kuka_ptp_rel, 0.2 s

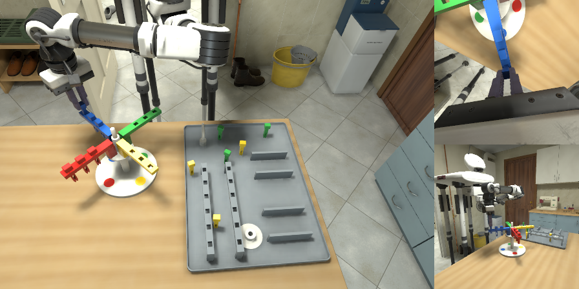R joints -23 108 76 119 68 93 36, 542 -258 205, 1 1 -100, 70 -72 0, 14. Torso joints 659. Base. Camera 1158 36 761, -62 11 -78, 10 99 5

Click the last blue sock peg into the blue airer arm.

PTP_REL {A1 0.17, A2 -1.21, A3 2.25, A4 1.07, A5 2.12, A6 -1.53, A7 -0.47}
GRIP(0.0)
